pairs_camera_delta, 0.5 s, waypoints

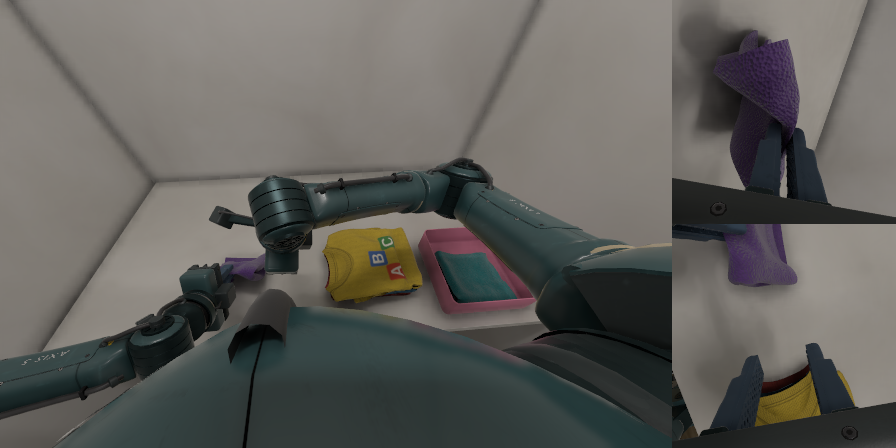R -103 52 444, -20 31 93, -5 -95 31, 38. L -239 107 495, -7 -26 96, -5 -96 -26, 7. Base. Head -14 50. Camera 1334, 0 -64 -77

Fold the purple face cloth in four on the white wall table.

R: position x=+0 y=+0 z=+0 | L: position x=+0 y=+9 z=+3 rotation rx=+0.3 ry=+0.0 rz=+0.0 grip=-3 | base forward=+0 left=+0 turn_left=+0.0
